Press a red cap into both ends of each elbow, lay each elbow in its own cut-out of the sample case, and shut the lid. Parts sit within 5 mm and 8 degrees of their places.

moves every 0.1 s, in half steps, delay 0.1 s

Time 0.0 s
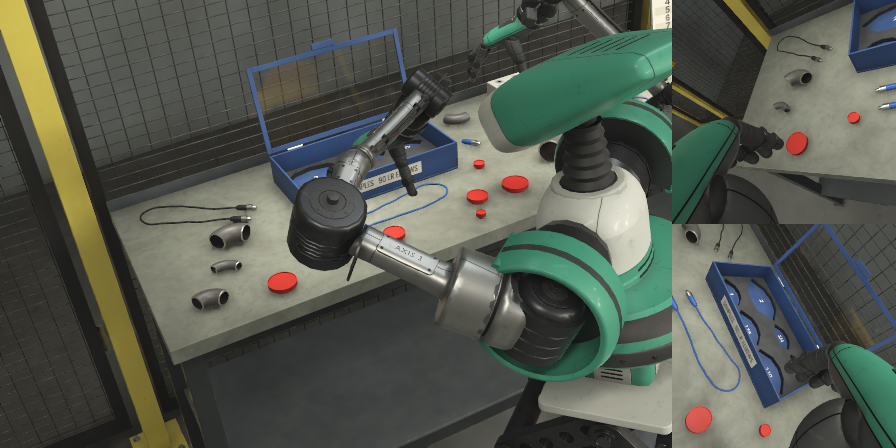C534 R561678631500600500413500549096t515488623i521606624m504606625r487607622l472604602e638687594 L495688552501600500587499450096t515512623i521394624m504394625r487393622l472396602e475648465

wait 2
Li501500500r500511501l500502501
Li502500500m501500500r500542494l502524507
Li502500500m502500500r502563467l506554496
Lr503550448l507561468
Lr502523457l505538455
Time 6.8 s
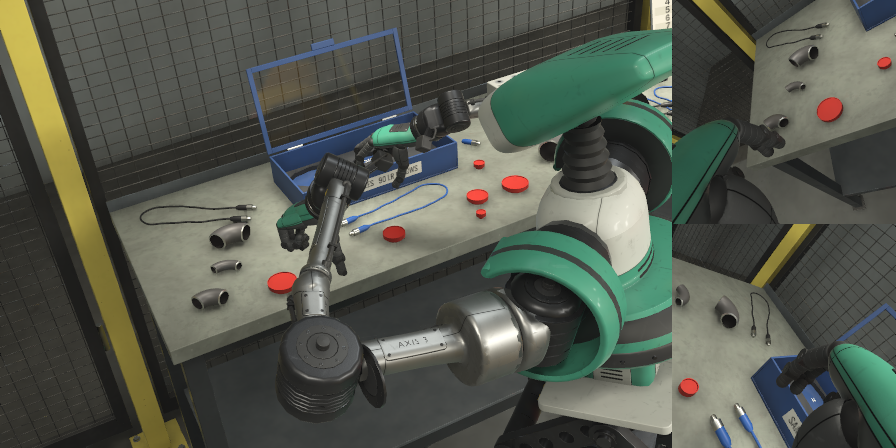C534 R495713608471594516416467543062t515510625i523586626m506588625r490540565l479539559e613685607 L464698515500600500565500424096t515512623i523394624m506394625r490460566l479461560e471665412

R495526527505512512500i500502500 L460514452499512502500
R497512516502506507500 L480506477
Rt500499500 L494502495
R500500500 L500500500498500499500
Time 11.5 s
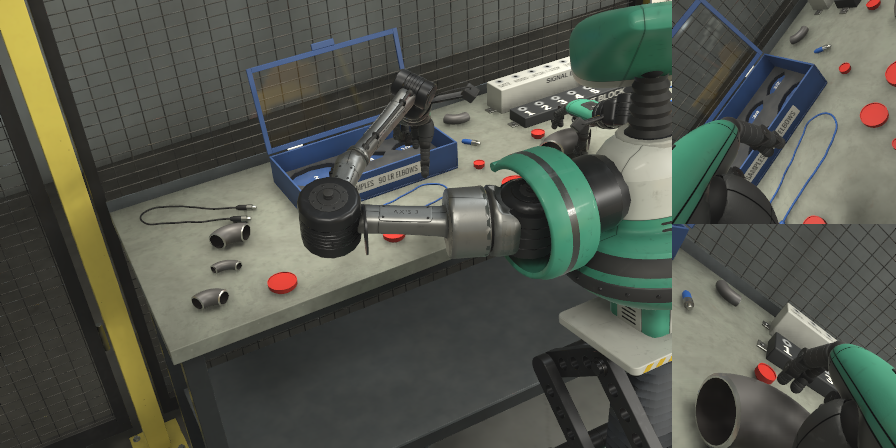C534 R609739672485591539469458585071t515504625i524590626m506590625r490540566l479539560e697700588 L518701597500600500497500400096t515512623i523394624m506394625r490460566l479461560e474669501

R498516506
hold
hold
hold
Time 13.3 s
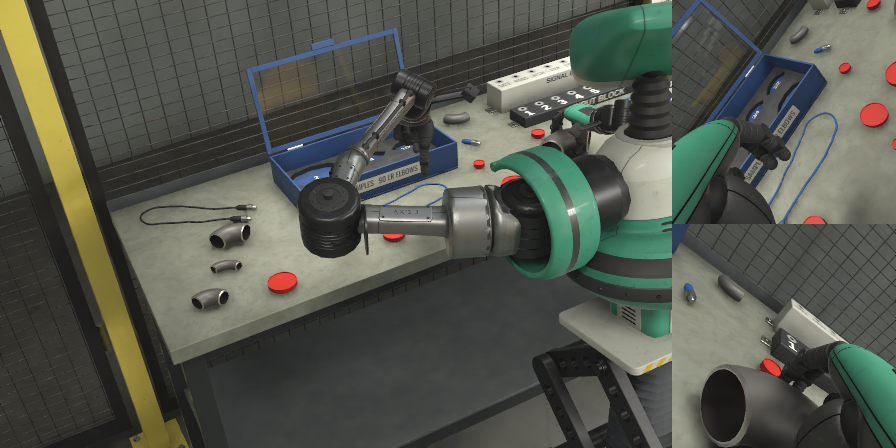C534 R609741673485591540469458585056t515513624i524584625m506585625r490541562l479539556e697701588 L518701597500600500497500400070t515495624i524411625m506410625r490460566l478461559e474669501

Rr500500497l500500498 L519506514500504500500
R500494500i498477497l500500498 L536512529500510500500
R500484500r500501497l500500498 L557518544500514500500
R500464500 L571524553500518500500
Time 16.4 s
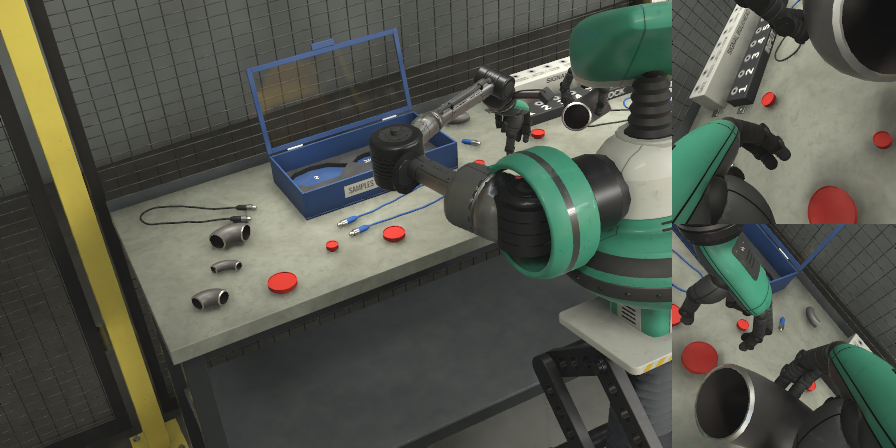C534 R608701637500600500432500573053t516514624i525581626m506581625r490542556l478541551e699684592 L572724639500600500451500413070t515496624i524410625m506410625r490460566l478461560e503676555

L498568493
L500560494
L498550496e501518498
L500544497e503512500
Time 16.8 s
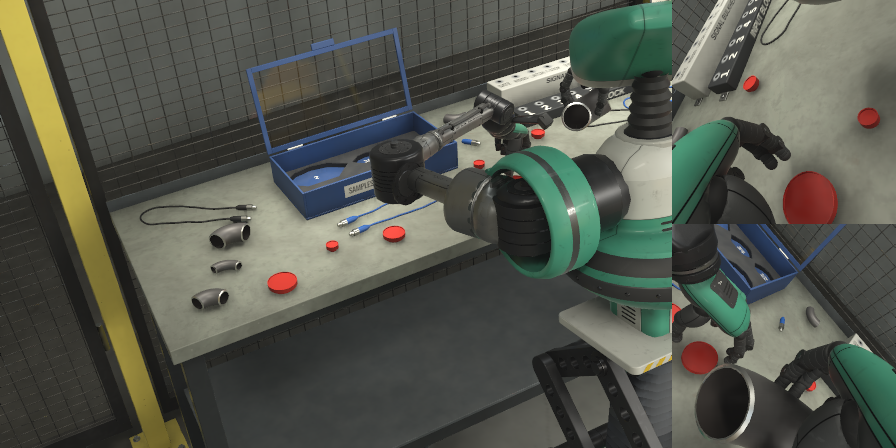C534 R608701637500600500432500573053t516514624i525581626m506581625r490542556l478541551e699684592 L572738637500600499451500413070t515496624i524410625m506410625r490460566l478461560e503682554

L500538497
L500534497
L500524500502502501500
L500514500
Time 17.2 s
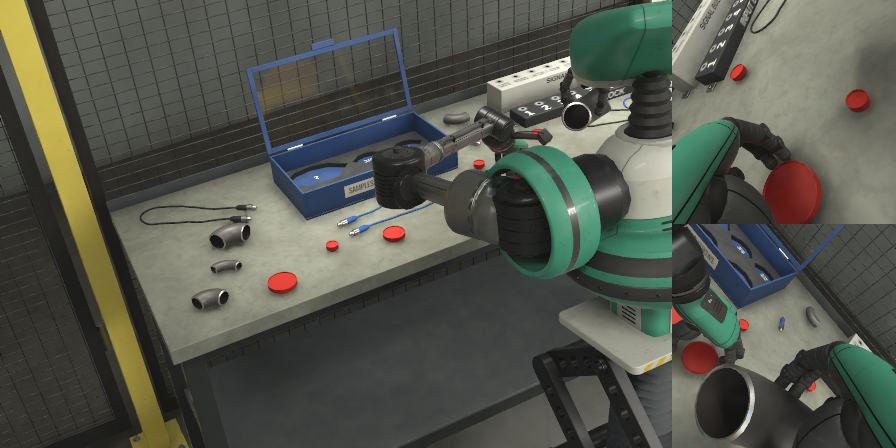C534 R608701637500600500432500573053t516514624i525581626m506581625r490542556l478541551e699684592 L572747637500600500451500413070t515496624i524410625m506410625r490460566l478461560e503686554

L500506497500500500500
hold
Lm501500500
hold
Lt500497500i500503500m501503500
L498496499t500494500i500505500m500505500
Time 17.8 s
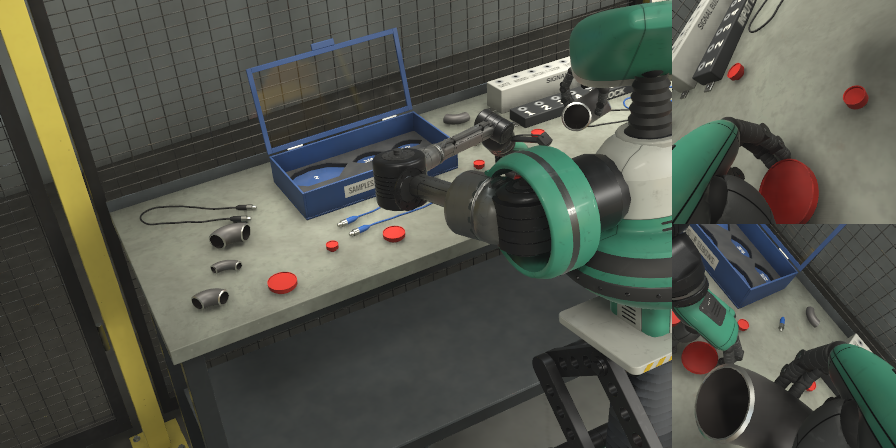C534 R608701637500600500432500573053t516514624i525581626m506581625r490542556l478541551e699684592 L572747637500600500451500413071t515496624i524410625m506410625r490460566l478461560e503686554

L498492499i500505500
L500492500t500495500i500505500m500505500
L501494498t500495500i500505500m500505500
Li500505500m500505500
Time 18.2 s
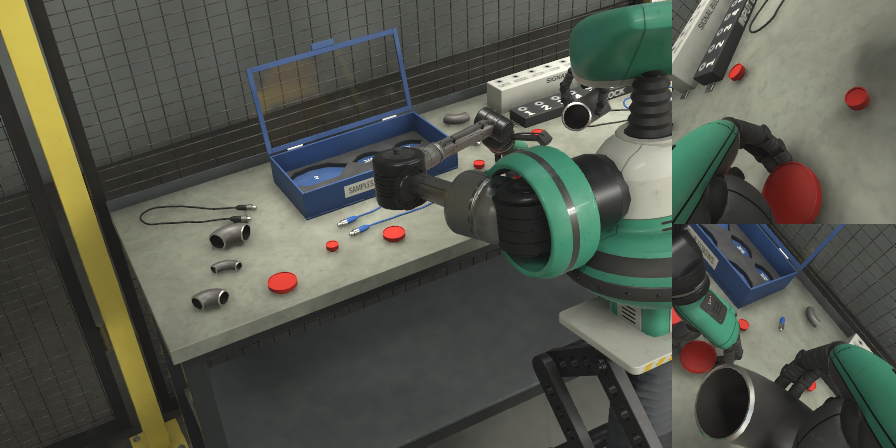C534 R608701637500600500432500573053t516514624i525581626m506581625r490542556l478541551e699684592 L572746637500600500451500413058t515490624i524416625m506416625r490460566l478461560e503686554

Lt500501500i500505500m500505500
Lt500495500i500502500m500501500
Lt500488500i500503500m500502500r500500497l501500498
Lt501482498i499504499m500504499
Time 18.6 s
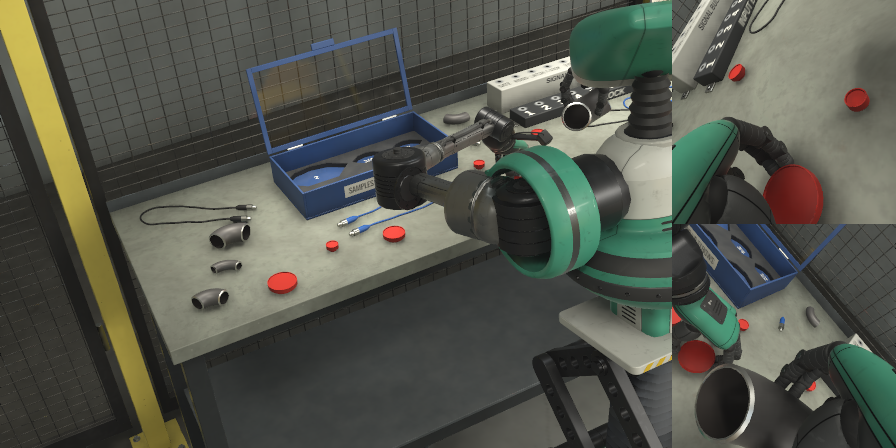C534 R608701637500600500432500573053t516514624i525581626m506581625r490542556l478541551e699684592 L572746637500600500451500413056t515490624i524419625m506419625r490460566l478461560e503686554

L498496499t501485499i499506500m500506499r500500497l501499497
L500486497t501485498i499509499m500509498r500500497
R497496497 L500472497t501486498r500500497l501500498
R488496492500496500500 L500452497r500500497l500500498
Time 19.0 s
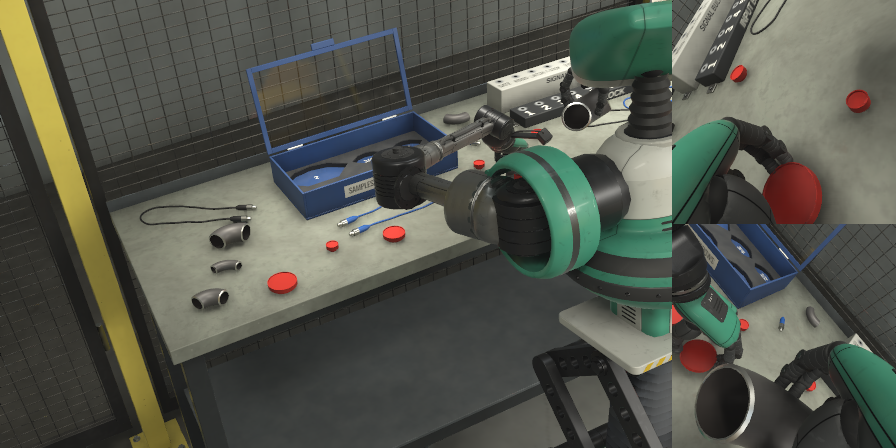C534 R608701637500600500432500573053t516514624i525581626m506581625r490542556l478541551e699684592 L572743637500600500451500413054t515487625i524419625m506418625r490460562l479460556e503685554

R475494486500494500500 L495436496500498500500m500508499r500500497l500500498
R456494478500490500500 L482428487500496500500
R440494472500488500500 L467426474500492500500m500507499r500499497l500499498e467460477
R446494474500488500500 L444434457500486500500e450462457
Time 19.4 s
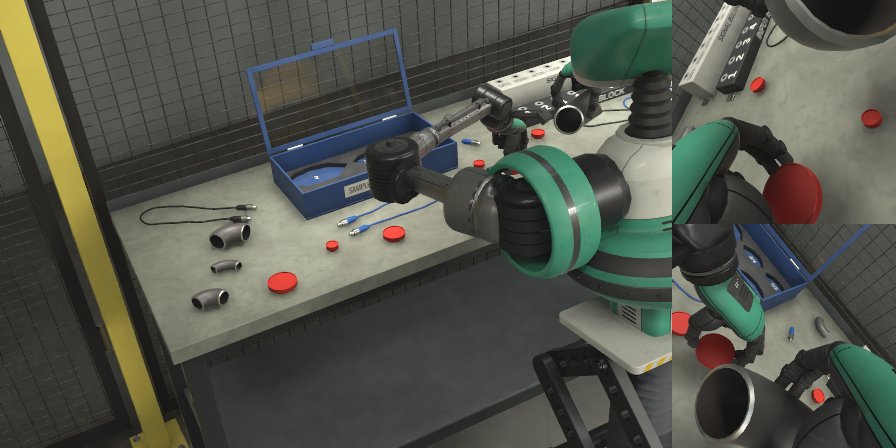C534 R599702634500600500427500568053t516514624i525581626m506581625r490542556l478541551e692687597 L568729635500600500454500411054t515487624i524419625m506419625r490460559l479460554e498678551

R463494481500492500500 L425444443500480500500e439470439
R484494488e491498508 L414450434500478500500r500499499l500499498e435476425
L411454431498478499500e438480415
R501492498502500501500 L411454431498478499500e448484416
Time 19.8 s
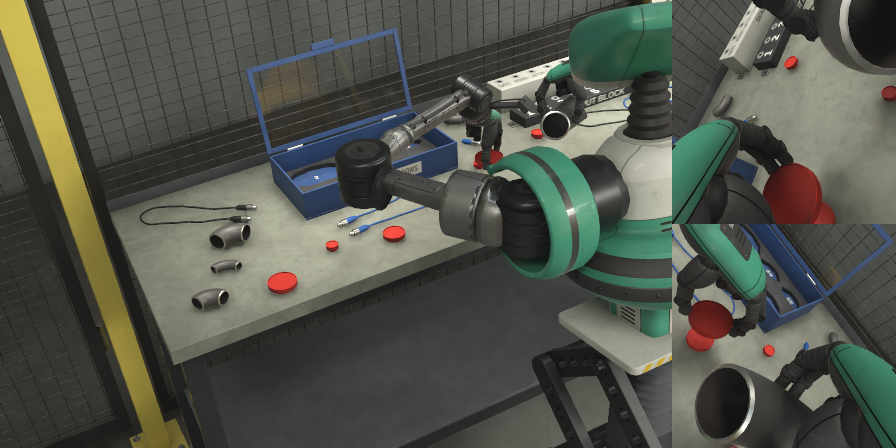C534 R594701631500600500425500566053t516514624i525581626m506581625r490542556l478541551e689687600 L551718622500600501468501405054t515487624i524419625m506418625r490459557l478458551e485673536

L411456431497476500500r499499499e455484414
L410456430497476500500e462482409
L408454432499478502500
L410456430499478502500
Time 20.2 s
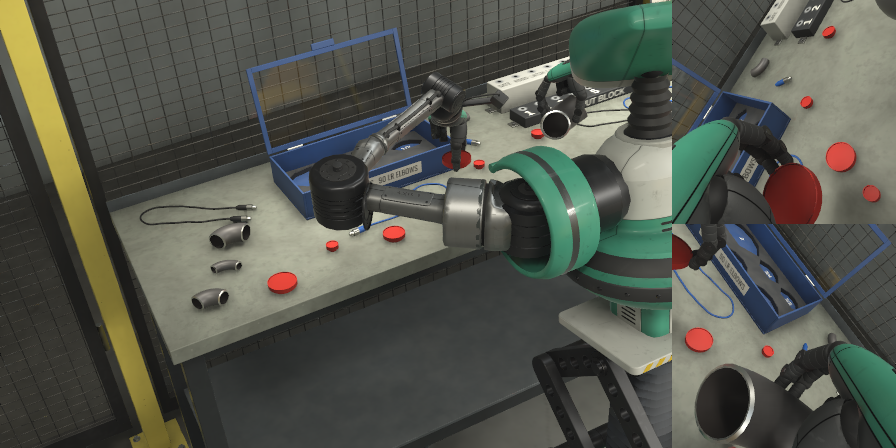C534 R594701631500600500425500566053t516514624i525581626m506581625r490542556l478541551e689687600 L532709608500600501485501401054t515487624i524419625m506418625r490458556l478458551e476670516

L417458434498478499500
L435468449498482499500
Ri497481497r500501500l500501500 L455478466497488500500
L478490483
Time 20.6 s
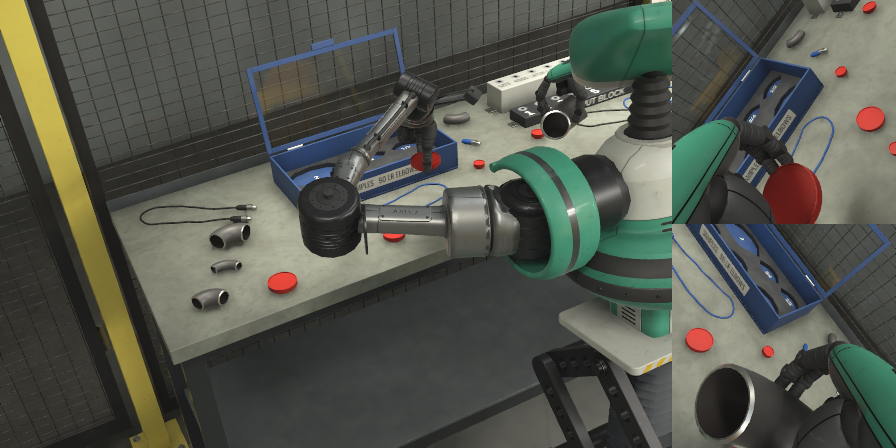C534 R594701631500600500425500566053t516514624i525581626m506581625r490542556l478541551e689687600 L518702598500600501497501400054t515487624i524419625m506418625r490458556l478458551e474669502

hold
hold
L500498500
hold
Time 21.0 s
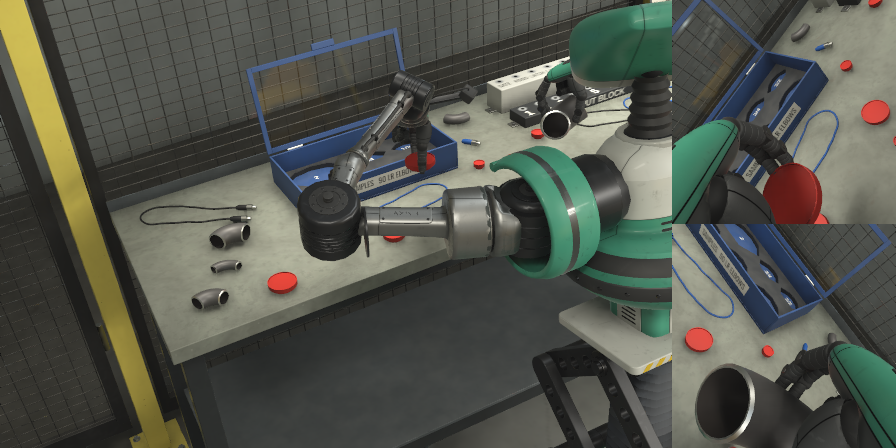C534 R594701631500600500425500566053t516514624i524581626m506581625r490543556l478542551e689687600 L517702597500600500498500400054t515487624i524419625m506418625r490458556l478458551e474669500

hold
hold
R501494498
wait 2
B502503502
B507511509
B514522518
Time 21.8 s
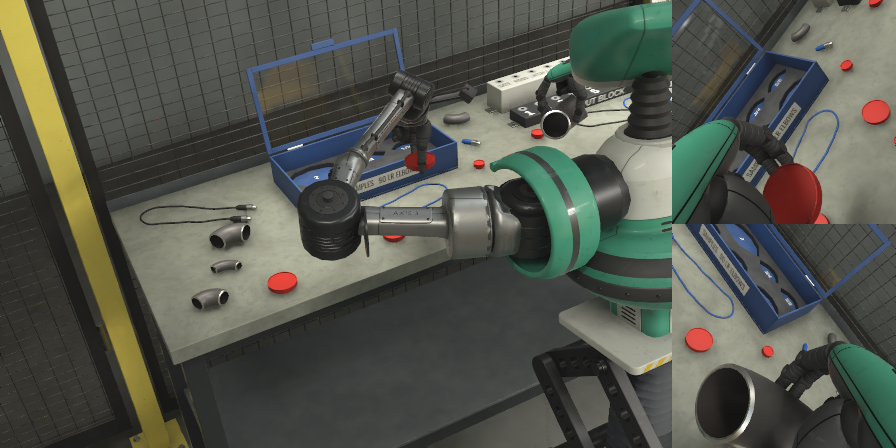C534 R593701631499600500424499565053t516514624i524581626m506581625r490543556l478542551e686687601 L516701596500600500499500400054t515487624i524419625m506418625r490458556l478458551e471669499

R489496498 B520534527
B525544535
B529550540
B531553543
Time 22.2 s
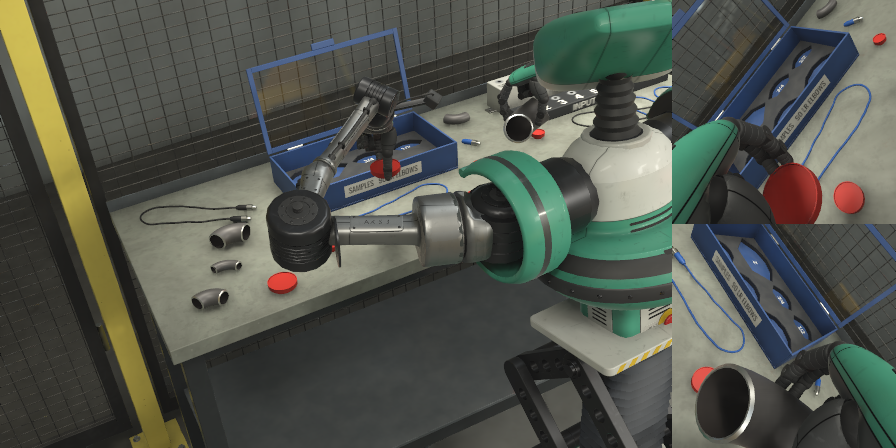C534 R564701632499600500419500558053t516514624i524581626m506581625r490543556l478542551e656687611 L490701591500600499507499400054t515487624i524419625m506418625r490458556l478458551e453669488

B530553543
L503498497 B528550540
B526544535
B521536529
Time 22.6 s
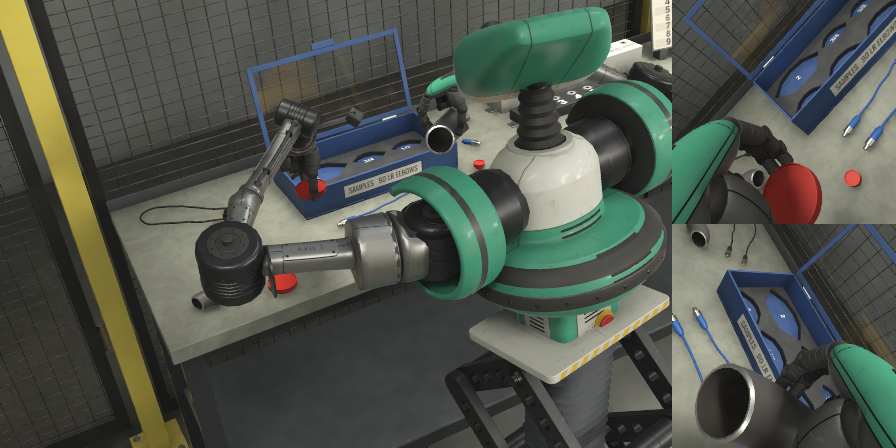C534 R523701629500600500412500548053t516514624i524581626m506581625r490543556l478542551e619687619 L454702578500600500519500402054t515487624i524419625m506418625r490458556l478458551e432669473

Rt502540488 B515525521
B508512511
hold
hold
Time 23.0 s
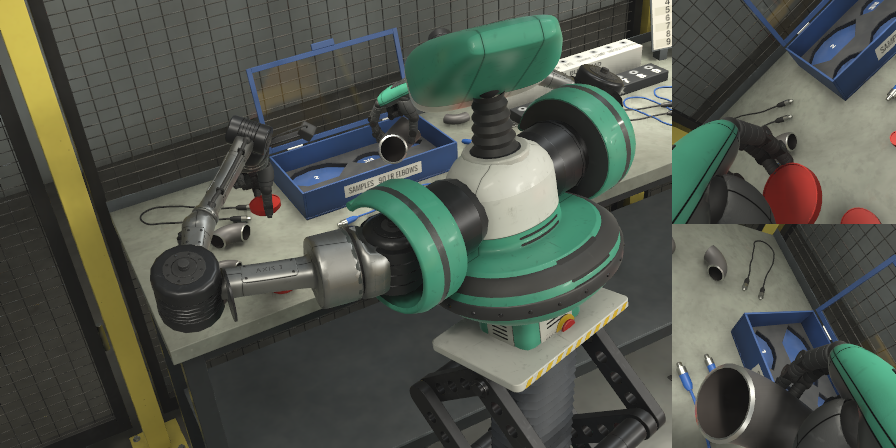C534 R506701625500600500410500544053t515514624i524581626m506581625r490543556l478542551e607687620 L440702572501600500524500403054t515487624i524419625m506418625r490458556l478458551e425669467

hold
hold
hold
hold
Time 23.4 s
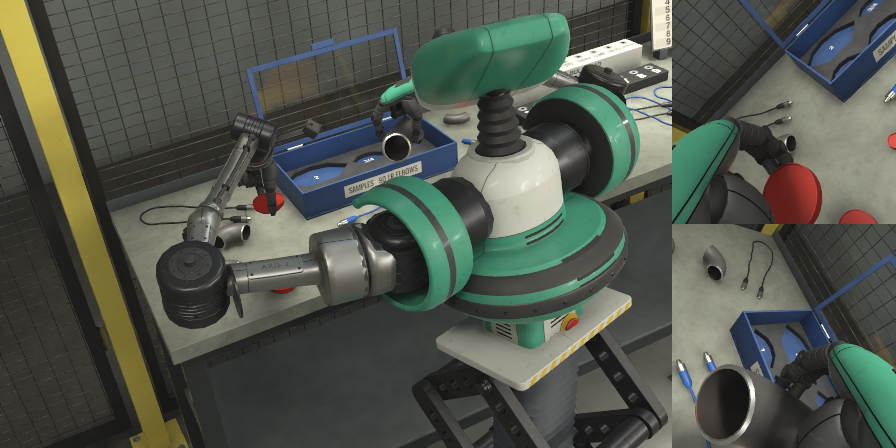C534 R508701626500600500410500544053t515514624i524581626m506581625r490543556l478542551e607687620 L442701572500600500524500403054t515487624i524419625m506418625r490458556l478458551e425669467

hold
R495498496495506503500 L511492509504498498500
R484502491489514506500 L514486520508498497500
R469508484484524510500 L520478538512496492500
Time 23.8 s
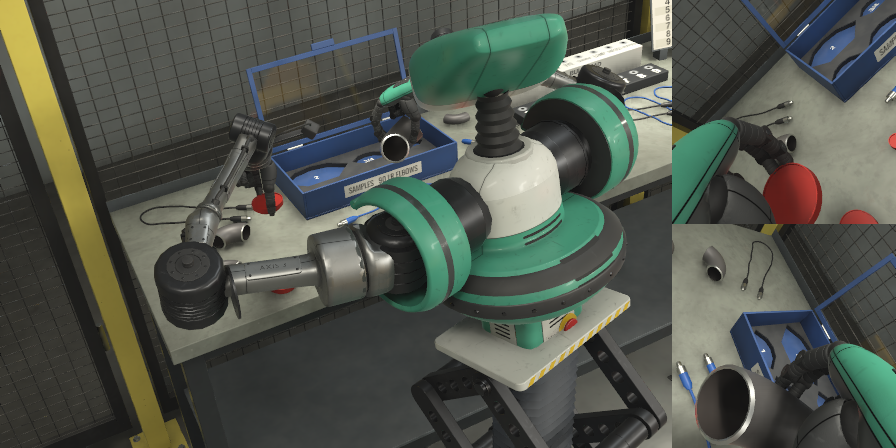C534 R507701626499600499411500545053t515514624i524581626m506581625r490543556l478542551e607688620 L442701573501600501525501403054t515487624i524419625m506418625r490458556l478458551e425669468

R457512479478534513500 L529470552518494489500
R451516477474538515500 L536466560522494487500
R451516477473540516500 L536466560522494487500
R453516475472540518500 L536470560522494487500
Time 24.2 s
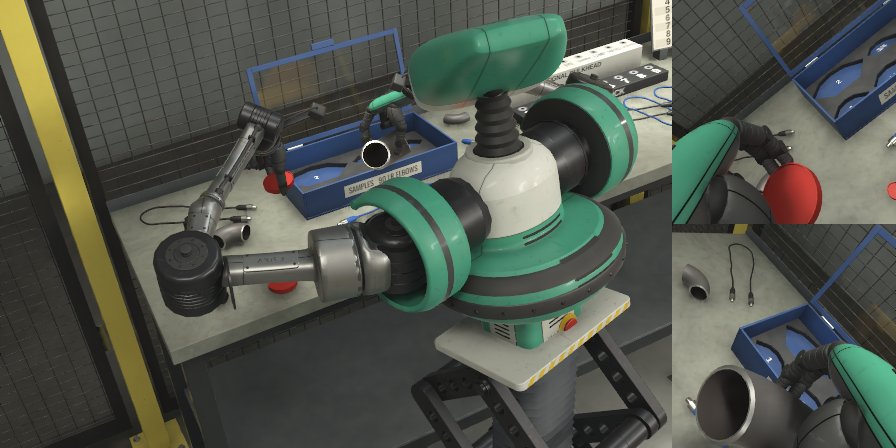C534 R498705621488598485423501564053t514514624i524581626m506582625r490543556l478542551e601692621 L448695584508599512529510405054t515487624i524419625m506418625r490458556l478458551e424669475

R453516475472540518500 L535478557520494489500
R453516475471540515500 L531496550518496492500e500500534
R454516474471540515500 L526512541512496495500
R453518472473540516500 L516516527508498497500
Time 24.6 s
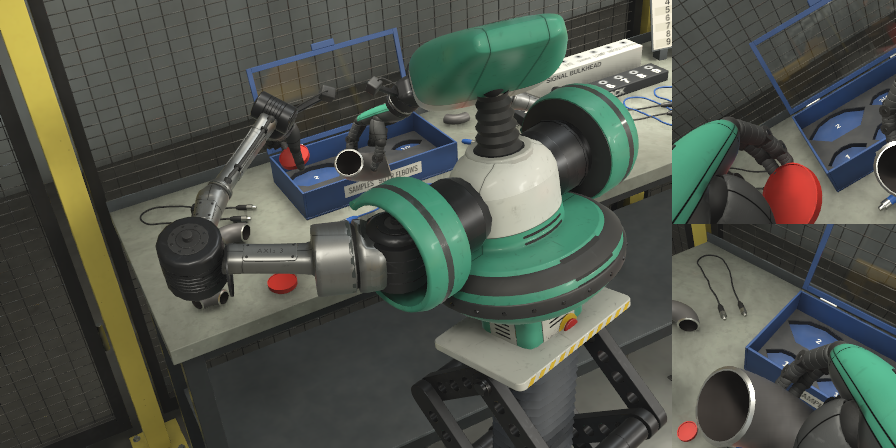C534 R485710615467590470448509585053t513514624i524581626m506582625r490543556l478542551e591699621 L456692598516595527534521408054t515487624i524419625m506418625r490458556l478458551e424669485

R453518472473540516500t506540488 L509516513504498498500
R454516474473538516500 L503508503
R457514473474536515500
R467512480480528511500
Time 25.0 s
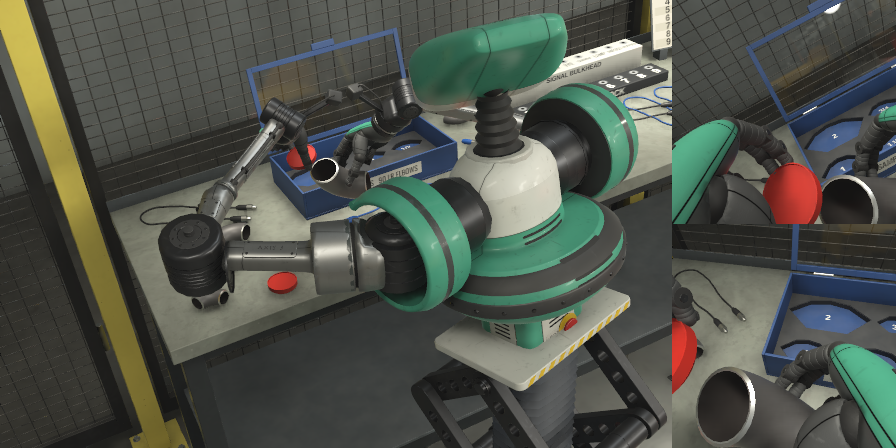C534 R474714610448578466472522593053t513514624i524581626m506582625r490543556l478542551e582707618 L458695601517594530536522409054t515487624i524419625m506418625r490458556l478458551e424670487

R479506487487520509500e481512494 L501498498
R491500495
R498496496499504502500
Rt507540488i497480496
